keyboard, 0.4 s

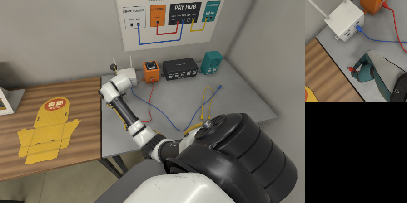R -223 603 483, -75 66 -2, 54 64 55, 0, tips 17 35 124, 16 56 125, 6 44 68, -10 41 60, -22 41 54. Base. Head -43 52. Camera 662, 1 79 61, 100 -1 0

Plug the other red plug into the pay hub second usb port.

> d1 w2 x1 B 9 -63 -11.8
